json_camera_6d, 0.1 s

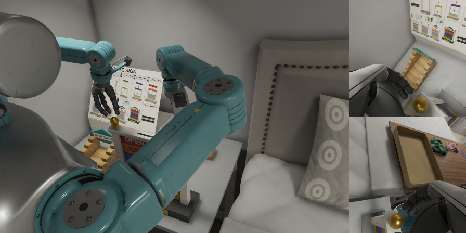R 24 33 838, -3 60 80, 25 78 -57, 43, tips 15 18 124, 24 76 125, 7 76 125. L -224 -19 942, 33 88 35, 74 -1 -67, 43, tips 15 -18 124, 24 -76 125, 6 -76 125. Base. Camera 1613, -6 -83 -55
{"right": {"position": [0.024, 0.033, 0.838], "rotation": [0.968, -0.184, 0.171, 0.250, 0.780, -0.574], "gripper": 0.043, "thumb": [0.015, 0.018, 0.124], "index": [0.024, 0.076, 0.125], "middle": [0.007, 0.076, 0.125]}, "left": {"position": [-0.224, -0.019, 0.942], "rotation": [0.587, -0.477, 0.654, 0.739, -0.013, -0.673], "gripper": 0.043, "thumb": [0.015, -0.018, 0.124], "index": [0.024, -0.076, 0.125], "middle": [0.006, -0.076, 0.125]}, "base": [0.000, 0.000, 0.000]}

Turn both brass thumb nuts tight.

{"right": {"position": [0.025, 0.038, 0.841], "rotation": [0.969, -0.180, 0.167, 0.244, 0.781, -0.575], "gripper": 0.043, "thumb": [0.015, 0.019, 0.124], "index": [0.024, 0.075, 0.125], "middle": [0.007, 0.074, 0.125]}, "left": {"position": [-0.223, -0.014, 0.946], "rotation": [0.590, -0.474, 0.653, 0.738, -0.012, -0.675], "gripper": 0.043, "thumb": [0.015, -0.019, 0.124], "index": [0.024, -0.074, 0.125], "middle": [0.006, -0.075, 0.125]}, "base": [0.000, 0.000, 0.000]}
